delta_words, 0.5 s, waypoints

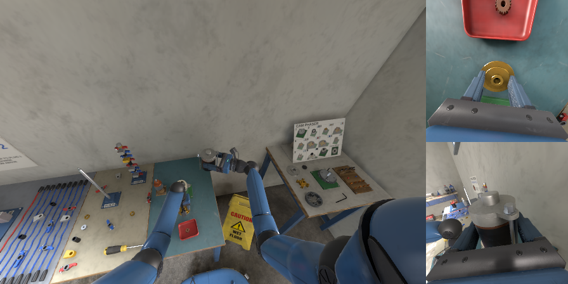R -25 631 507, -94 9 33, 33 0 95, 75. L -176 914 367, 0 100 0, -98 0 -19, 50. Base. Camera 939, 0 70 71, 100 0 0

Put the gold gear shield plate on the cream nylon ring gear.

R up 3 near 1 tipaway 0 close 10 L up 1 close 49 B500500500
